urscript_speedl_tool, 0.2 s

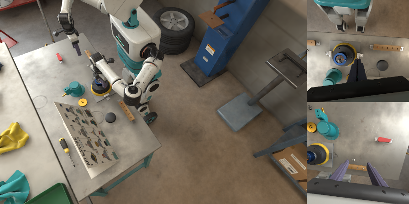R -457 1034 937, 0 100 0, -55 0 83, 70. L -237 1059 668, 1 100 -1, 73 -1 -69, 2. Base. Camera 1203, 7 88 46, 100 -8 0

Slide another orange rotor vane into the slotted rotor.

speedl(in_tool([0.000, 0.000, 0.000, 0.00, 0.00, 0.00]), a=5) # right
rq_move(115) # right
speedl(in_tool([-0.022, -0.224, -0.087, -0.01, -0.01, -0.31]), a=5) # left
rq_move(255) # left
set_base([0.000, 0.000, 0.00])
